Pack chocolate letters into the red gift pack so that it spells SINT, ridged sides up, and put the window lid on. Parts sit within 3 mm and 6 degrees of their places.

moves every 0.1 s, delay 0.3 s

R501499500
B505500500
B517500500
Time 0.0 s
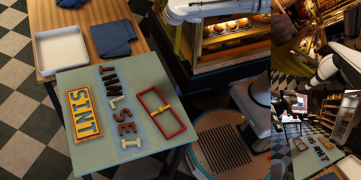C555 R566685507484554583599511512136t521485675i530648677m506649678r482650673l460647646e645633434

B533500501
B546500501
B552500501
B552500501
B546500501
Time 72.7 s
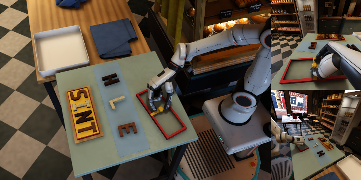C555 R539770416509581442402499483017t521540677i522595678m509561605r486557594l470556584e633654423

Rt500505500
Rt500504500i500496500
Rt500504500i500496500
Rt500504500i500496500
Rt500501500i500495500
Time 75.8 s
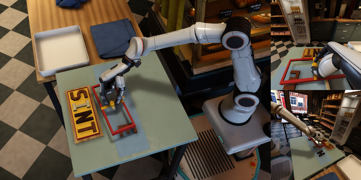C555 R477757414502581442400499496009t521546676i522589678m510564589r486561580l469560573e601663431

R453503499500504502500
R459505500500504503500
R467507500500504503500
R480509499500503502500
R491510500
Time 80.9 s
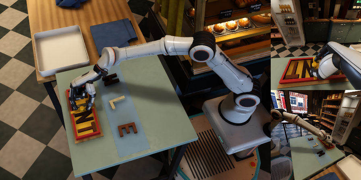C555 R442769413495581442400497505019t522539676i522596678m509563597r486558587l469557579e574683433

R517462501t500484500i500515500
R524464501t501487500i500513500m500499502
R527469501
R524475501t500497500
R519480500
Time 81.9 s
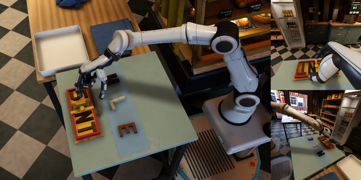C555 R456742414494581442400497506047t521520676i521613678m509562605r486557594l469555584e592668430

hold
R502499500
hold
hold
hold
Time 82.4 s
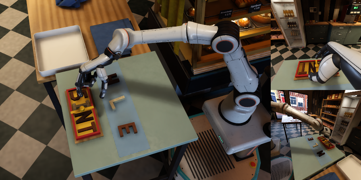C555 R457741414495582442400497505047t521520676i521613678m509562605r486557594l469555584e592668431

hold
hold
hold
hold
hold
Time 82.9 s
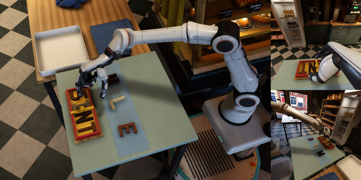C555 R457741414495581442400497505047t521520676i521613678m509562605r486557594l469555584e592668430

hold
hold
hold
hold
hold
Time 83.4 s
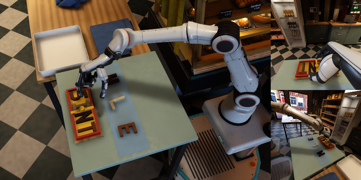C555 R457741414495581442400497505047t521520676i521613678m509562605r486557594l469555584e592668430

done
